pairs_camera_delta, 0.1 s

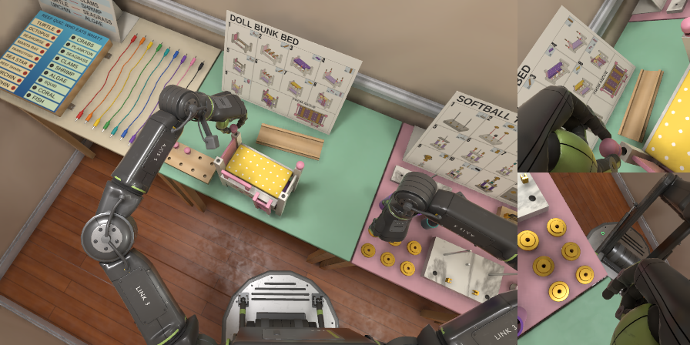R 333 120 879, 1 -12 99, -1 99 12, 40, tips 15 9 124, 15 85 126, 6 44 74, -10 40 66, -21 39 60. L -67 -120 887, 0 31 95, -86 49 -16, 7, tips 15 -31 124, 16 -61 126, 7 -45 63, -10 -42 56, -22 -41 51. Base. Camera 1829, -1 -31 -95

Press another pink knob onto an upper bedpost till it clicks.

R: position x=+0 y=+0 z=+0 grip=-1 thumb thumb_x=+0 thumb_y=+0 thumb_z=+0 index index_x=+0 index_y=+0 index_z=+0 middle middle_x=+0 middle_y=+0 middle_z=+0 ring ring_x=+0 ring_y=+0 ring_z=-1 little little_x=+0 little_y=+0 little_z=+0 | L: position x=+0 y=-1 z=+1 grip=-7 thumb thumb_x=+3 thumb_y=-23 thumb_z=-8 index index_x=+4 index_y=+25 index_z=-11 middle middle_x=+0 middle_y=+1 middle_z=+1 ring ring_x=+0 ring_y=+0 ring_z=+0 little little_x=+1 little_y=+0 little_z=+0 | base forward=+0 left=+0 turn_left=+0.0
